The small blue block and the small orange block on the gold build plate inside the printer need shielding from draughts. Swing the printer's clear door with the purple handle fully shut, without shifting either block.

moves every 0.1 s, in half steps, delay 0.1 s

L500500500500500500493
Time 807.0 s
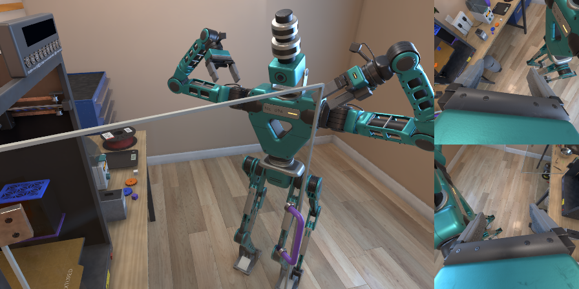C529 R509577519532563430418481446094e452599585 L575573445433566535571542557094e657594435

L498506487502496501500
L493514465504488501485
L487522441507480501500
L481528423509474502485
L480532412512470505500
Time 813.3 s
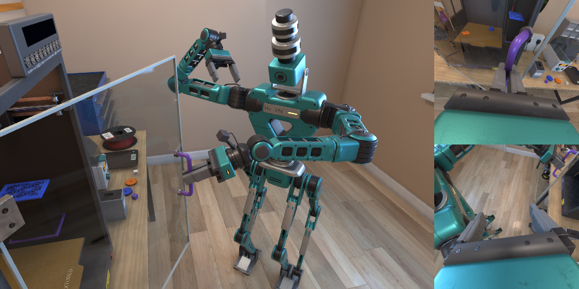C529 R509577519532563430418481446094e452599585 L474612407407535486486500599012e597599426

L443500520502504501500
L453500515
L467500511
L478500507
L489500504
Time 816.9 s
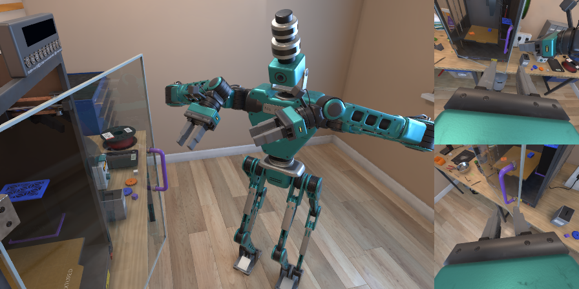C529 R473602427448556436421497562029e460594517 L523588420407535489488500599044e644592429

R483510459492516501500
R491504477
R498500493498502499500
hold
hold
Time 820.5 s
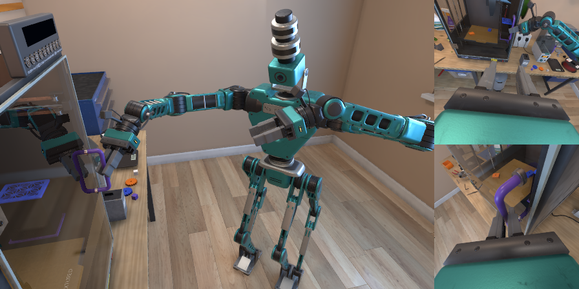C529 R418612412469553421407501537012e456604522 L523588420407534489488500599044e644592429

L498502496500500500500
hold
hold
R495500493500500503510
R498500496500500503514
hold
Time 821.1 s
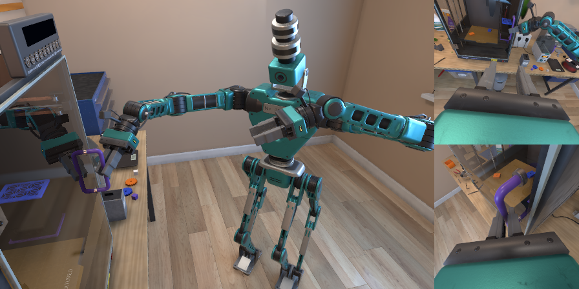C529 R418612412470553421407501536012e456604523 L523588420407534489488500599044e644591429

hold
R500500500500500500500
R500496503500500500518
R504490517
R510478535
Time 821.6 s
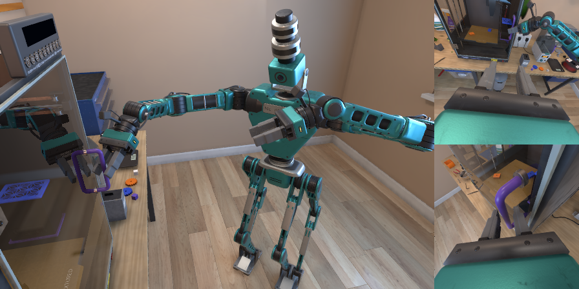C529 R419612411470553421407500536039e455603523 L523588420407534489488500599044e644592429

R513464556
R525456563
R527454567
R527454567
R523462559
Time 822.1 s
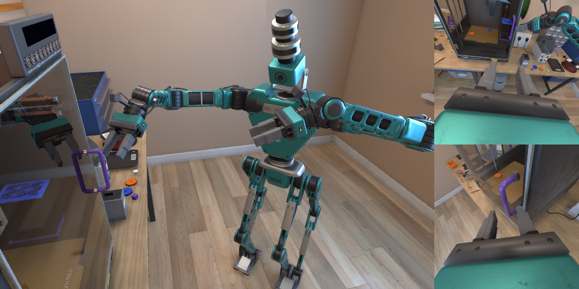C529 R424602427469553421407500536044e449601539 L523588420407534489488500599044e644592429

R518470544e493486539
R509484523
hold
hold
hold
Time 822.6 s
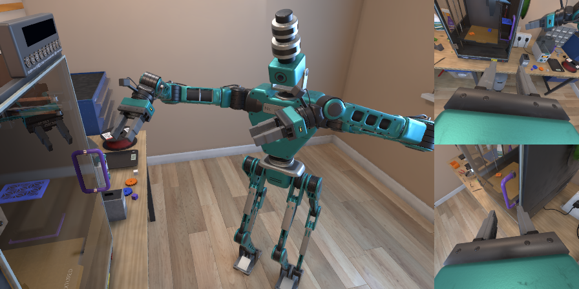C529 R427596435469553421407500536044e448599545 L523588420407534489488500599044e644591429

hold
hold
hold
hold
hold
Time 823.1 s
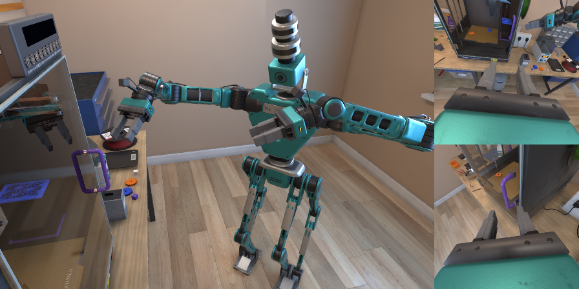C529 R427596435469553421407500536044e448599545 L523588420407534489488500599044e644591429

hold
hold
hold
hold
hold
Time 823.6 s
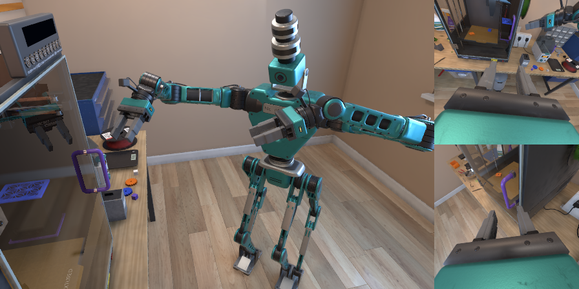C529 R427596435469553421407500536044e448599545 L523588420407534489488500599044e644591429

done
